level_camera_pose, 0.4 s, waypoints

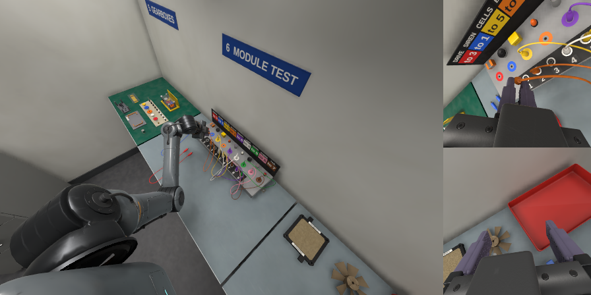R 500 578 -218, 72 67 20, 27 0 -96, 94. L -87 647 560, 30 82 48, -12 53 -84, 11. Base. Head 50 55. Camera 801, 0 82 58, 100 0 0
R625644196572567520527500404094 L478662390530582548488553416011 B500500500 E500500

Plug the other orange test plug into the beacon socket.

L501662388542587527530515406000
